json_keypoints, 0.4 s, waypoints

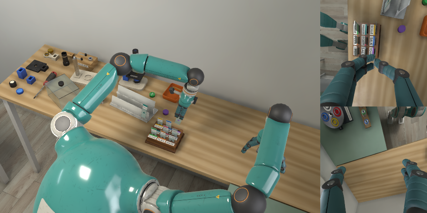R 435 -423 1080, 0 0 -100, 0 100 0, 126, tips 0 -75 146, 12 74 147, -12 74 147. L 510 -2 953, -12 16 -98, 96 27 -7, 0, tips 0 8 144, 12 -5 146, -12 -4 146. Base. Camera -382 -601 2140, 53 43 -73, 63 -77 1
{"right": {"points": [434.6, -422.5, 1200.1, 434.5, -495.6, 1080.2, 434.7, -349.5, 1080.1], "thumb": [0.0, -74.9, 145.6], "index": [11.5, 73.6, 146.7], "middle": [-11.5, 73.6, 146.7]}, "left": {"points": [524.0, -21.8, 1070.4, 519.7, 0.5, 952.1, 500.4, -4.8, 953.5], "thumb": [0.0, 7.9, 144.1], "index": [11.5, -4.6, 145.7], "middle": [-11.5, -4.3, 146.1]}, "base": [0.0, 0.0, 0.000]}

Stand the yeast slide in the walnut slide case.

{"right": {"points": [434.6, -422.2, 1200.4, 434.6, -495.2, 1080.4, 434.8, -349.1, 1080.4]}, "left": {"points": [523.5, -22.1, 1045.6, 520.0, -0.3, 927.2, 500.8, -5.7, 928.5], "thumb": [0.0, -9.7, 134.1], "index": [11.5, 9.6, 138.6], "middle": [-11.5, 10.7, 138.8]}, "base": [0.1, 0.1, 0.000]}
